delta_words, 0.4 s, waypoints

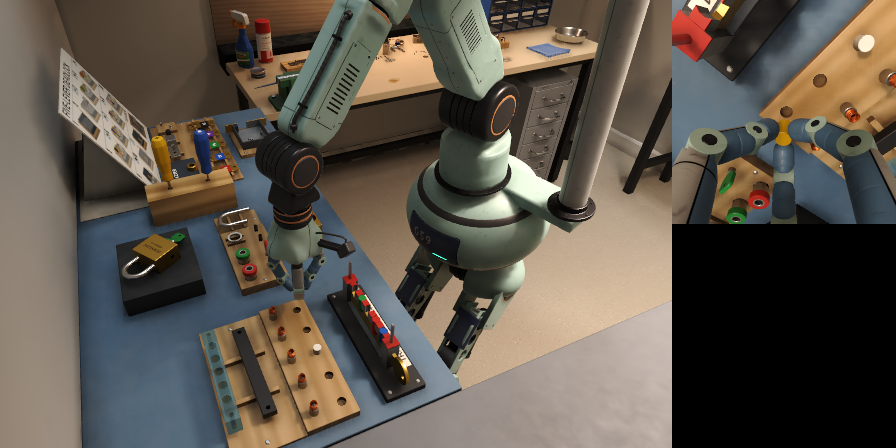R -70 610 595, 0 100 0, -80 0 -60, 10, tips 0 -13 146, 11 6 146, -12 7 146. Base. Camera 684, 0 62 78, 100 1 0

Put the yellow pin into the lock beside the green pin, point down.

R right 70 up 48 away 3 tipaway 0 close 10t500505498i493495497m507497497
